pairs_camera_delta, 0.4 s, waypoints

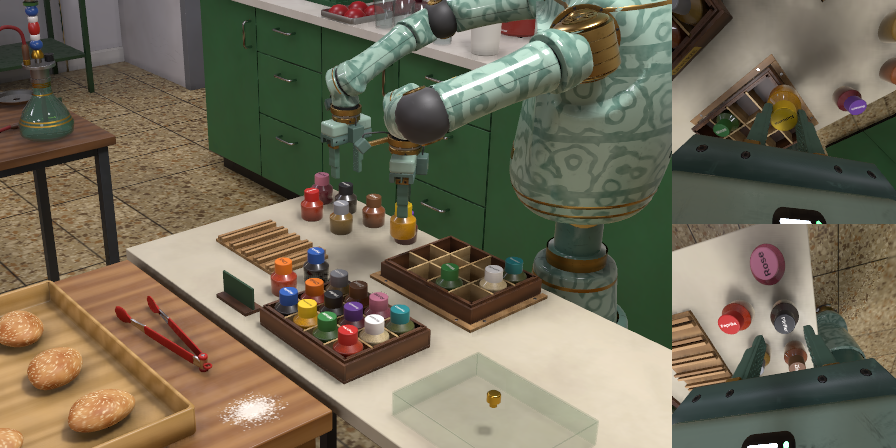R 24 -124 2253, 1 91 41, 79 -26 56, 54. L 134 -33 1963, 0 91 41, 18 -41 90, 33. Base. Camera 916, 0 -91 -41

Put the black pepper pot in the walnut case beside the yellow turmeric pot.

R: position x=+0 y=+0 z=+0 rotation rx=+0.1 ry=+0.0 rz=+0.1 | L: position x=+44 y=+41 z=-67 rotation rx=-0.3 ry=+0.1 rz=-0.4 grip=-10 | base forward=+0 left=+0 turn_left=+0.0
